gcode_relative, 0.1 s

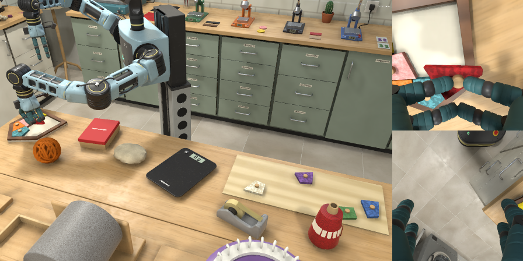R 470 -220 216, 0 0 -100, 0 100 0, 112, tips 19 -66 131, 19 66 131, -19 66 131, -19 -66 131. L 579 160 63, 2 1 -100, -34 94 0, 9, tips 18 13 109, 19 -12 109, -19 -6 108, -19 6 108. Base. Camera 498 1482 851, -36 -73 -58, -89 45 0

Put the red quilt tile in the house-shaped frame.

T2 G91 G1 X4.8 Y0.3 Z-6.7 A-0.1 B0.1 C1.5 S0.0
